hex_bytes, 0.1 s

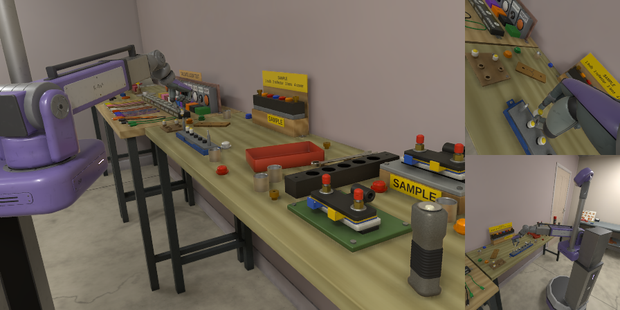R -227 267 1556, 0 100 0, 68 0 73, 0, tips 15 36 121, 16 62 122, 7 32 72, -8 28 65, -17 31 57. Base. Camera 387, -2 29 96, 100 8 0

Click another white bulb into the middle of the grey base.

7467DE7DE7FA8168D8FFF800800800800800800800800800800800800800800800800800800
